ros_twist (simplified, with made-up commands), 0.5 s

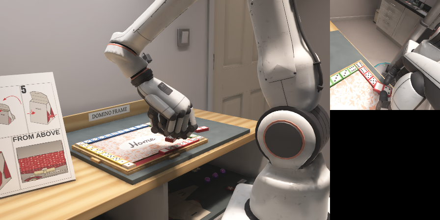R 392 -186 61, 10 -21 -97, -99 -2 -10, 9, tips 24 44 155, 25 85 157, 9 64 89, -15 60 80, -31 59 73. Base. Camera 50 648 372, 39 -89 -24, -92 -40 -2

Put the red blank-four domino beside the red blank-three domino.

twist: {linear: {x: 0.049, y: 0.140, z: -0.023}, angular: {x: -0.01, y: -0.01, z: -0.67}}
gripper: {position: 0.000}
thumb: {thumb_x: 0.000, thumb_y: 0.000, thumb_z: 0.000}
index: {index_x: 0.000, index_y: 0.000, index_z: 0.000}
middle: {middle_x: 0.000, middle_y: 0.000, middle_z: 0.000}
ring: {ring_x: 0.000, ring_y: 0.000, ring_z: 0.000}
little: {little_x: 0.000, little_y: 0.000, little_z: 0.000}
cmd_vel: {linear: {x: 0.000, y: 0.000}, angular: {z: 0.000}}
